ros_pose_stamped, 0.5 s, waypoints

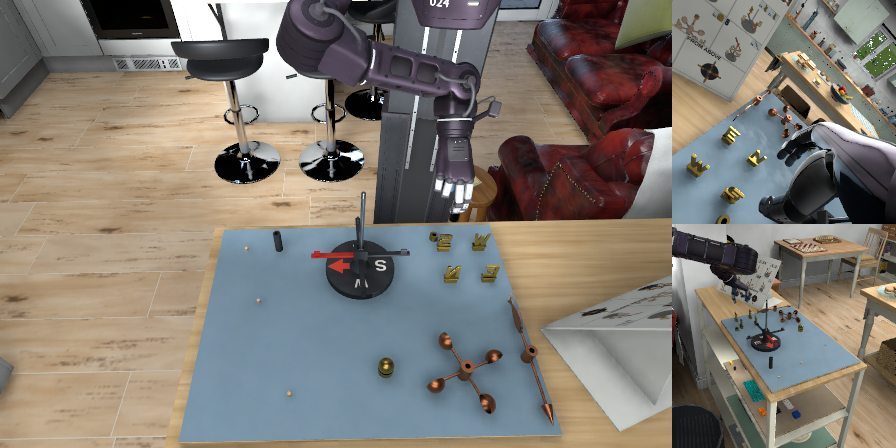R 400 37 168, 0 0 -100, 98 18 0, 44, tips 13 11 105, 20 67 106, 5 67 105, -8 34 55, -18 33 50. Base. Camera 989 -81 721, -66 -12 -74, -17 99 -1
pose: {position: {x: 0.4004, y: 0.0375, z: 0.1680}, orientation: {x: -0.639, y: -0.769, z: 0.002, w: 0.000}}
gripper: {position: 0.0436}
thumb: {thumb_x: 0.0130, thumb_y: 0.0109, thumb_z: 0.1045}
index: {index_x: 0.0198, index_y: 0.0671, index_z: 0.1055}
middle: {middle_x: 0.0054, middle_y: 0.0672, middle_z: 0.1053}
ring: {ring_x: -0.0080, ring_y: 0.0339, ring_z: 0.0551}
little: {little_x: -0.0179, little_y: 0.0326, little_z: 0.0501}
base: {forward: 0.0000, left: 0.0000, turn_left: 0.000}

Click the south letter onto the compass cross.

pose: {position: {x: 0.4006, y: 0.0435, z: 0.0982}, orientation: {x: -0.639, y: -0.769, z: 0.002, w: 0.000}}
gripper: {position: 0.0439}
thumb: {thumb_x: 0.0132, thumb_y: 0.0115, thumb_z: 0.1045}
middle: {middle_x: 0.0054, middle_y: 0.0681, middle_z: 0.1054}
little: {little_x: -0.0173, little_y: 0.0325, little_z: 0.0497}
base: {forward: 0.0000, left: -0.0003, turn_left: 0.001}
